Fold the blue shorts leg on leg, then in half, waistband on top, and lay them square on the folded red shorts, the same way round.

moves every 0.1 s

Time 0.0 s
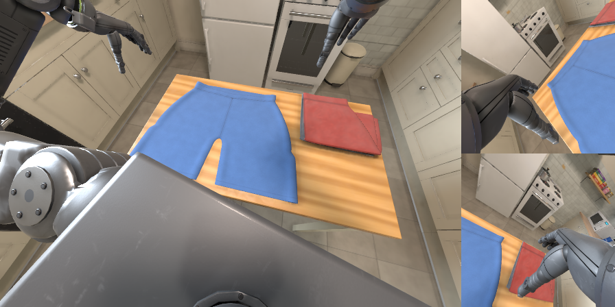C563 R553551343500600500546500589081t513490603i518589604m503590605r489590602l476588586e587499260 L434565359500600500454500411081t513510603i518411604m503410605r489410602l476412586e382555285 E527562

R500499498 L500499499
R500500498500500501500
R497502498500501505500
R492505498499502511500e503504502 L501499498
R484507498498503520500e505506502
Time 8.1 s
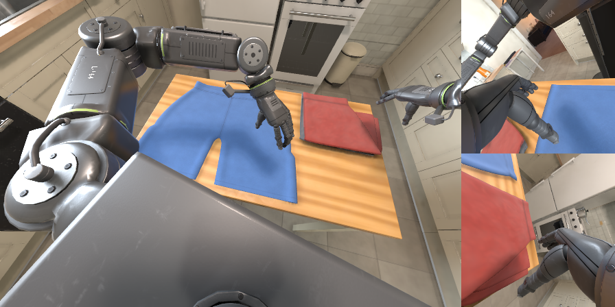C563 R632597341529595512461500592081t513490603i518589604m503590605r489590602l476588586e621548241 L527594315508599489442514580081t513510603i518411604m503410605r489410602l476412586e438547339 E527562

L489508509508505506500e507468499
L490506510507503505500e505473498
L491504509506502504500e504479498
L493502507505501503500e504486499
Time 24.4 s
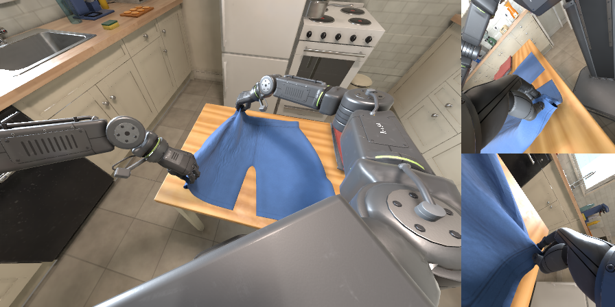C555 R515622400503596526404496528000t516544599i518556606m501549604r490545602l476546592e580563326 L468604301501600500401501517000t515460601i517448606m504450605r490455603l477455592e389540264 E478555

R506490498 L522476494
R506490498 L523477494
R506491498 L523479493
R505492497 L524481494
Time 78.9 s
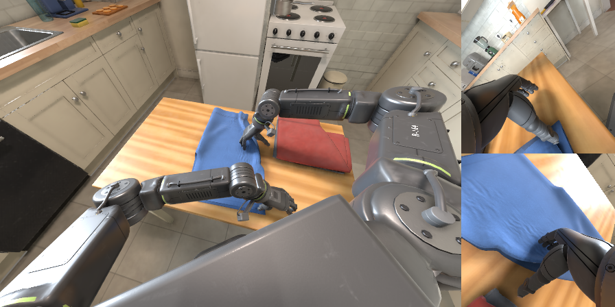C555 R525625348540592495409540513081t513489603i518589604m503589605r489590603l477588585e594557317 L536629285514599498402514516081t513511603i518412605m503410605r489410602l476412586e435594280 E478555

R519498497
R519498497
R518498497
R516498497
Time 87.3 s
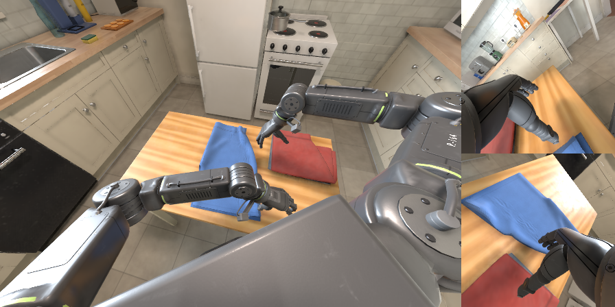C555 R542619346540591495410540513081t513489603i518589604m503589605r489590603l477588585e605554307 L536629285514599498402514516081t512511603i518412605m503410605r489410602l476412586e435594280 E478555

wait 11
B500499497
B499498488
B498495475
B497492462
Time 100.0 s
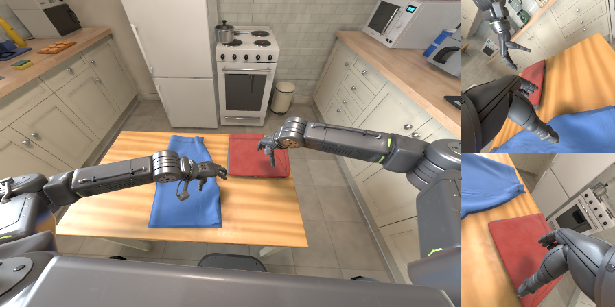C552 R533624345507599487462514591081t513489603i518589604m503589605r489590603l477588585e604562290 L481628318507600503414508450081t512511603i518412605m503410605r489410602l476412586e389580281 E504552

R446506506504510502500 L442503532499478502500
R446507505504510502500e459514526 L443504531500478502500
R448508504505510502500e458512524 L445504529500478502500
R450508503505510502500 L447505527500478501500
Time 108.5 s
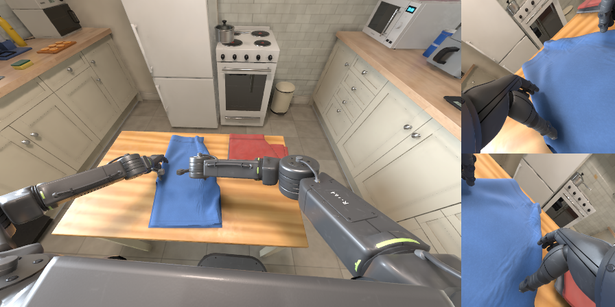C552 R472650345500600502500498600076t513495604i518583605m503584605r490585603l477585587e544588301 L424650344500600501500501400074t512503605i518418606m503415606r489415602l476416588e380576266 E504552

R498514498t500511501i500494501m500497500r500496500e495512492 L503514498t500490502i500504501r500503500l500502501
R498512498500499501500t500502500i500498500m500499500l500498501e496513492 L502512498t500503499i500498499m500500499r500501500l501500500e504505504
R499510498t500508501i500495500m500497500e496512492 L502509499t500496500i500502500m500501500r500502500l500502501
Rt500495499i500502499m500499500e497508495 L502506499t501482500i500509501m500505500r500505500l500504502
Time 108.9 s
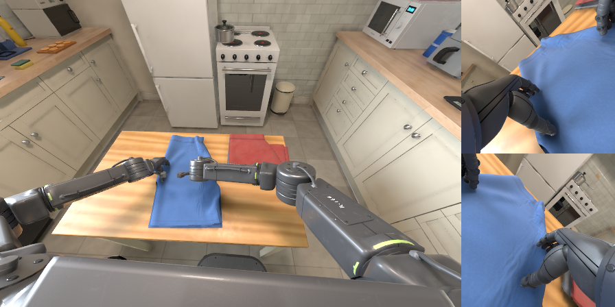C552 R471654344500600502499498600066t513502605i518579606m503582605r490582603l477583589e542592298 L424654344500600501500501400069t513499606i518419606m503417605r490417602l477417588e381578267 E504552

R501503499 Lt500502500i500499500m500501501r500502500l500502501
Lt500492500i500505500m500505500r500505500l500504502
Lt500512498i500495499m500499500r500498500l500498499
Lt500505499m500501500r500502500l500502501
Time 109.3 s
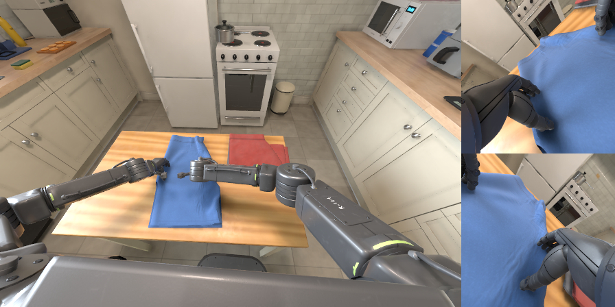C552 R471655344500600502499498600072t513497604i518581605m503582605r490582603l477583589e542593298 L424655344500600501500501400062t513496606i518422606m503420605r490420602l477420590e381578267 E504552

Lt500498500i500501500m500503500r500503500l500503501
Lt500492500
R501500499 Lt500505499i500498499m500498500r500496500l500496498
R501501499 L501501499i500496499l500495498
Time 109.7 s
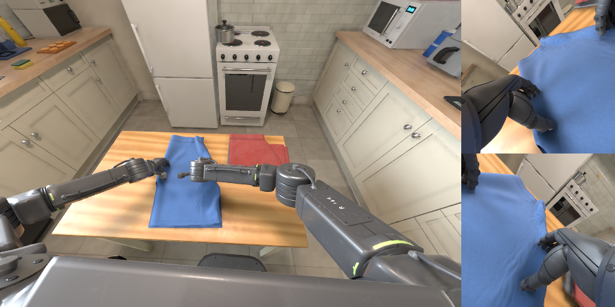C552 R471655344500600502499498600072t513497604i518581605m503582605r490582603l477583589e542593298 L424655344500600501500501400063t513496606i518421606m503421606r490421603l477421590e381578267 E504552

R501499499 L501499499
Lt500504499
hold
hold
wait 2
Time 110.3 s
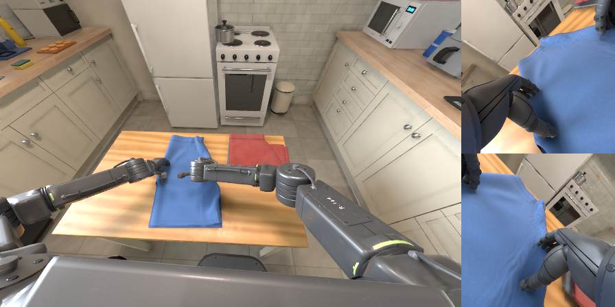C552 R471655344500600502499498600072t513497604i518581605m503582605r490582603l477583589e542593298 L424655344500600501500501400072t512503604i518419605m503419606r490418602l477418589e381578267 E504552

R501501499 L501501499
R501502499 L501502499
R501503499 L501503499
R500503499 L500503499
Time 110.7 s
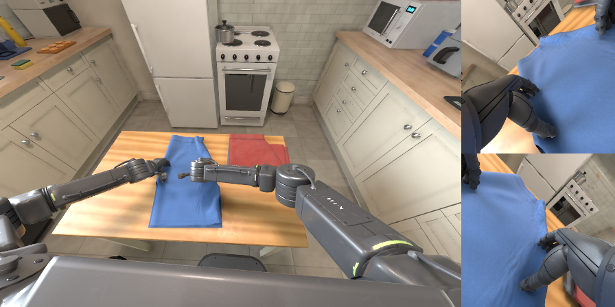C552 R471655344500600502499498600072t513497604i518581605m503582605r490582603l477583589e542593297 L424656344500600501500501400072t512503604i518419605m503419606r490418602l477418589e381579267 E504552

R500504499 L500504499
R501504499 L501504499
R501504499 L501504499
R501504499 L501503499
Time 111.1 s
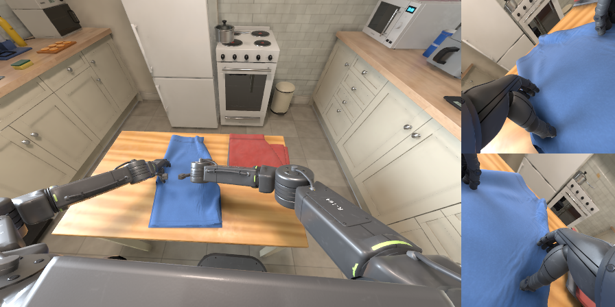C552 R471657345500600502499498600072t513497604i518581605m503582605r490582603l477583589e542594297 L424657344500600501500501400072t512503604i518419605m503419606r490418602l477418589e382580267 E504552

R501504499 L501503499
R501504499 L501503499
R501504499
hold
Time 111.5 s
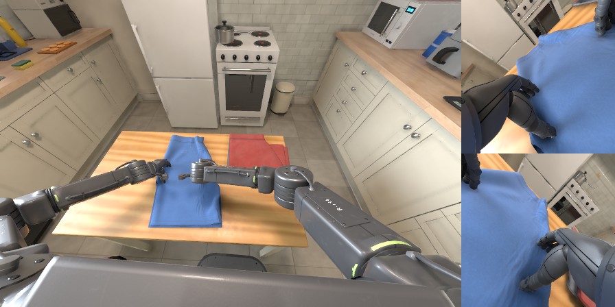C552 R471658345499600502499498600073t513497604i518582605m503582605r490582603l477583589e541594297 L424657345500600502500502400072t512503604i517419605m503418605r490418602l477418589e382580268 E504552

R501503499
Lm501500500
hold
Rm500499501 Li500499500
Lt501500501
Rt500502501i500499501r500501500 Lt501498501i501500500
Rt500505501i500497500m500498500r500495500l500495502 Lt501495501i500502500m500501500r500505500l500504502
Rt500512501i500494501m500497500r500494500 Lt501486501i500507501m500504500r500506500l500505502
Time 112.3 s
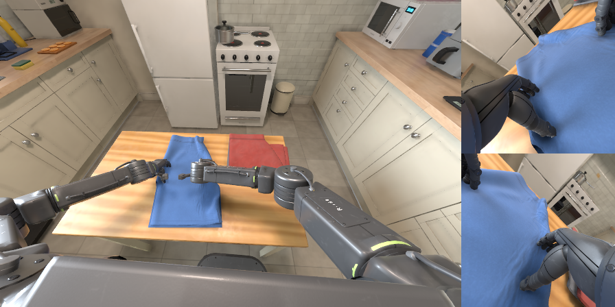C552 R470657345499600502499498600072t512497605i518581606m503582605r490581603l477582589e541594297 L424657345500600501500501400071t512502605i518419605m503419605r490419602l477419589e382580268 E504552

Rt501521501i500490501m500494500 Lt501474499i499513501m500507500
Rt501529499i500487501m500492500l500498501 Lt502469498i499515501m500508500
R501503500t502535496i499483500m500490500r500498500 L500503500t503465494i500517500m500510500r500503500l500501501
Rt502528495i499486499r500497500l500497501 Lt502476494i500514498m500510499r500506500l500503501
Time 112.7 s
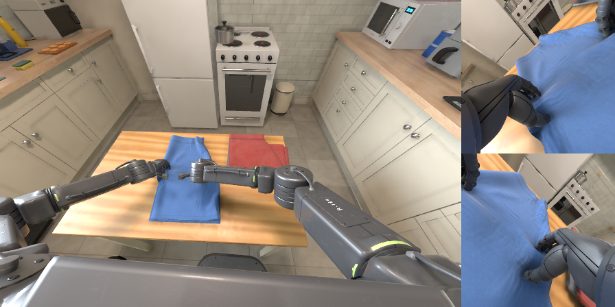C552 R470657345499600501499499600042t513517605i518570607m503575605r490576602l477578591e541594298 L424657345500600501500501400036t513477604i517431606m503426605r490424602l477423591e382580268 E504552

R501503500t502521493i500484497m500487499r500492500l500492501 Lt501490496i500509498m500507499
Rt501508497i500485497m500486499r500488500l500488501 Lt499511502i500499499m500499500r500501500l500499500
Rt500499500i500489498r500484500l500485500 Lt498527504i500490500m500494501r500496500
Rt499494502i500495499r500487500l500488500 Lt498528503i500489500m500493501l500495498
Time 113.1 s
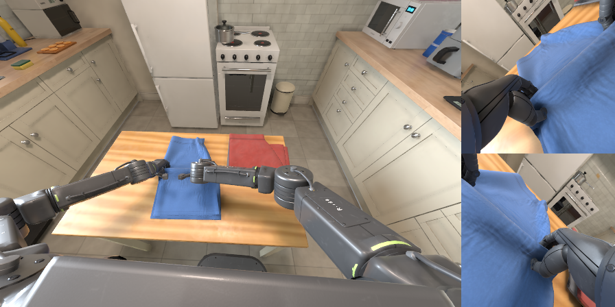C552 R470657345499600502499498600013t514534601i517557604m503561604r490564603l477565592e541594297 L424657345500600502500502400031t514475603i517434605m503430605r490427602l477425592e382580267 E504552

R501503499t499494502i500498500m500496500r500490499l500491500 Lt499527501i501488500m500493501r500496500
Rt499494502i500499500 Lt499522499i501492499m500495500r500498500
Rt499495502i500500501m500499501 Lt500518498i501494499m500496500
Rt499495502r500498500l500498500 Lt500510499i500498500m500498500l499499500
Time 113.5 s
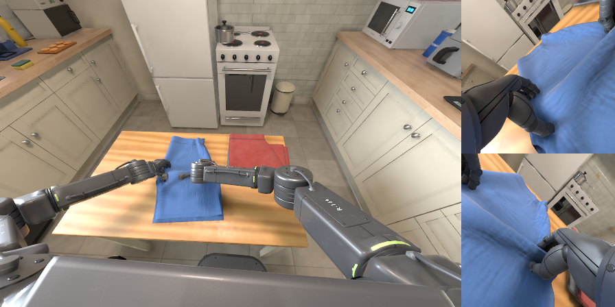C552 R470657345499600502499498600017t514528603i517556604m503559604r490555602l476556592e541594297 L424657345500600501500501400064t512500604i518422605m503425605r490424602l478425592e382580268 E504552

Rt499494502i500503501m500501501r500501501l500501500 Lt500494501i500504501m500501500r500506500l499503500
Rt499487502i500509501m500507501r500509501l500509501 Lt501478501i499512501m500505500r500507500
Rt499481501i500516500m500513500r500515500l500517500 L501503499t502463497i499519500m500509500l500503500
Rt499480500i500516500m500514500r500513500l501516500 Lt503455490i499523498m500511499
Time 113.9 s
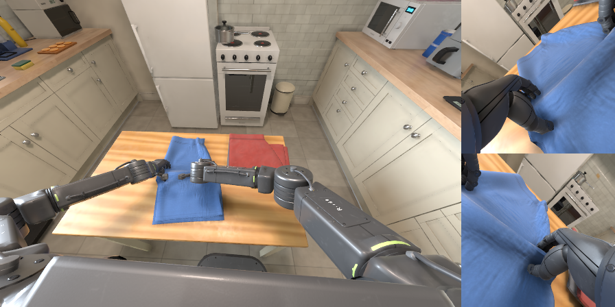C552 R470657345499600502499498600029t513521604i517562605m503564605r490562603l476564593e541594297 L424657345500600501500501400047t513489605i517430606m503429605r490429602l477428592e382580268 E504552

R501503499t500480500i500514500m500512500r500512499 Lt503467491i500518497m500510499r500505500l500504500
Rt500481499i501510499m500509500l501504499 L500503499t501486495i500514497m500512499r500510500l500510500
Rt500483499i501507499m500507500l500502499 L500502498t499502502i500509499r500514500l500514500
Rt500488499i501503499m500503500r500499500 L500502498t499508504i500505500
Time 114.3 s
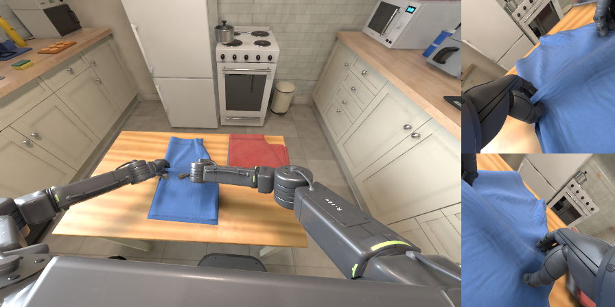C552 R470657345499600502499498600056t513507604i518575605m503574605r490573602l477573592e541594297 L424658345500600502500502400008t515462599i517442604m503440604r490436602l477435592e382580268 E504552

Rt500500501i500498500r500497500l499500500 Lt499509503i500502500m500501500r500505500l500504500
Rt500520500i499489501m500495500r500495500l499498499 Lt498516504i500494501m500493502r500494500l500494501
Rt502536495i499481500m500490500 L500503498t498523504i500487501m500486502r500486500l500488500
R502503499t504548486i499475497m500486498 Lt498524503i500485501m500486501r500486500l500486500
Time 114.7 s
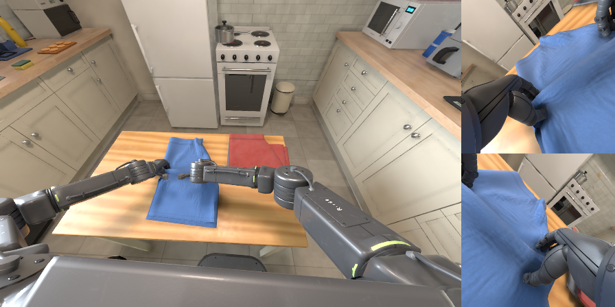C552 R470657345499600501499499600053t513507605i518572605m503574605r490570602l477571593e541594297 L424657345500600502500502400018t514471602i517442605m503441605r490441603l477439593e382580268 E504552

Rt503536488i500480496m500487498r500496500l500496500 Lt499523501i500486500m500487500r500489499
Rt501515495i500486497m500488499r500491500l500491500 Lt499521500i500490500m500491500r500495499
R501502499t499496503i500493499r500487500l500487500 Lt500519499i501492499m500493500r500498500
R501503499t498492504i500495500m500495501r500489500l500489500 L500503498t500516499l500499499
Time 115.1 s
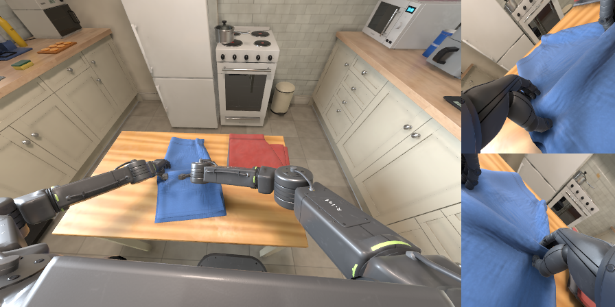C552 R471658345499600502499498600005t515540598i517556604m503560603r490564602l477564592e541594297 L424657345500600501500501400051t513491604i517427606m503428605r490428602l476427592e382580268 E504552

Rt498491504i500497500r500492500l500493500 L500502498
Rt498492503m500499501r500495500l500496500 L500502499t500492500i500503500m500501500r500504500l500503500
Rt499494502i500500501r500496500 Lt501474498i499512500m500506500
R501503498t499495502l500498500 L500503499t502459492i499520499m500510499
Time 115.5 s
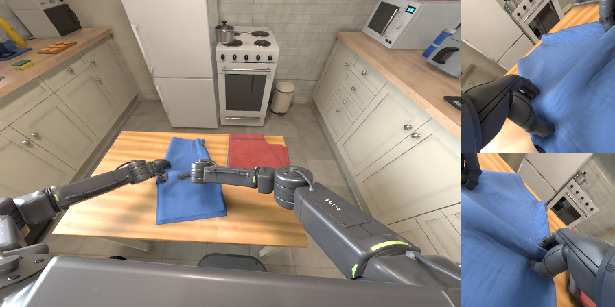C552 R471658345499600502499498600012t514531602i517554604m503556604r489555603l476555592e541594297 L424657345500600501500501400054t513494604i518427605m503427605r490430602l476429592e382580268 E504552

Rt499495502r500497499 Lt503457488i499522498m500512499r500502500l500502500
Rm500500501r500497499 Lt502474492m500511499r500506500l500504500
Rt500494501i500502500m500502501r500499500l500501500 L501502499t501492497i500509498m500506499
R501503498t499488502i500508501m500507501r500508501l500508501 Lt499513505i500499500m500498501r500501500l500501500
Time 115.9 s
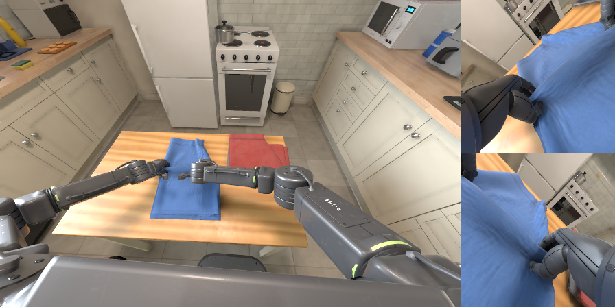C552 R470657345499600502499498600014t513529603i517555605m503556604r489553602l476554592e541594297 L424658345500600502500502400006t515459597i517441604m503440603r490435602l476433592e382580268 E504552

Rt499482502i500513501m500512501r500511500l500513500 Lt498527507i501492501m500492502r500496500l500496500
Rt499482502i501514501m500513501r500515500l500514500 Lt498529507i501489501m500491502r500495500
Rt500483501i501513500m500511501l501511499 Lt498527503i501488501m500491501r500495500
R501503500t500485500i501510499m500508500r500507500 Lt499521501i500490501m500492501
